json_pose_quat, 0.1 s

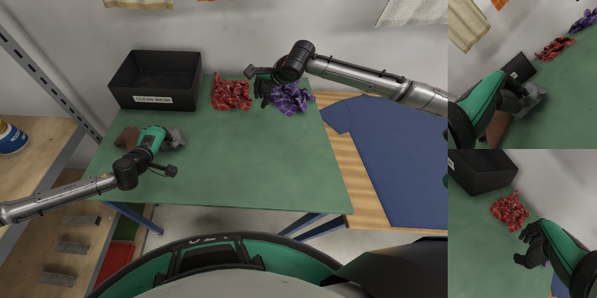R 541 -210 1014, 1 0 -100, 100 5 1, 34, tips 15 22 124, 21 72 125, 4 71 125, -12 72 121, -27 74 109. L 484 125 918, 49 -14 -86, -82 24 -51, 2, tips 16 -34 126, 23 -51 126, 3 -51 127, -13 -47 122, -28 -49 109. Base. Head -9 54. Camera 80 -11 1423, 56 -9 -83, -15 -99 0
{"right": {"position": [0.541, -0.210, 1.014], "rotation": [0.002, 0.688, 0.725, 0.002], "gripper": 0.034, "thumb": [0.015, 0.022, 0.124], "index": [0.021, 0.072, 0.125], "middle": [0.004, 0.071, 0.125], "ring": [-0.012, 0.072, 0.121], "little": [-0.027, 0.074, 0.109]}, "left": {"position": [0.484, 0.125, 0.918], "rotation": [0.161, -0.577, 0.772, -0.211], "gripper": 0.002, "thumb": [0.016, -0.034, 0.126], "index": [0.023, -0.051, 0.126], "middle": [0.003, -0.051, 0.127], "ring": [-0.013, -0.047, 0.122], "little": [-0.028, -0.049, 0.109]}, "base": [0.000, 0.000, 0.000], "head": [-0.150, 0.950]}

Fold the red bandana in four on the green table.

{"right": {"little": [-0.027, 0.073, 0.109]}, "left": {"position": [0.482, 0.127, 0.934], "rotation": [0.123, -0.601, 0.774, -0.159], "gripper": 0.000, "thumb": [0.017, -0.054, 0.119], "index": [0.020, -0.039, 0.121], "middle": [0.004, -0.044, 0.123], "little": [-0.028, -0.048, 0.109]}}
